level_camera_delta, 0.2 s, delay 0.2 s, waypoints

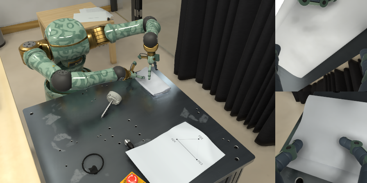R 6 753 1050, 55 53 65, 76 0 -65, 39, tips 0 -26 96, 0 25 97. L 69 710 1011, 9 99 -7, 37 3 93, 83, tips 0 49 96, 0 -49 97. Camera 761, 0 63 77, 100 0 0

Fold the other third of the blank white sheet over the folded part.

R499503500499500500499t500500501i500501501 L509499504501433509500t500501500i500500500
